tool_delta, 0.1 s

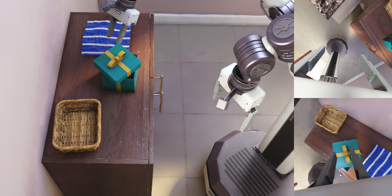R -115 918 843, -33 87 -37, -74 0 67, 38. L 232 770 454, 0 100 0, -54 0 84, 104. Camera 1975, 1 84 54, 100 -1 0

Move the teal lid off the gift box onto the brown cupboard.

R488500523500500500500 L500500526500500500500
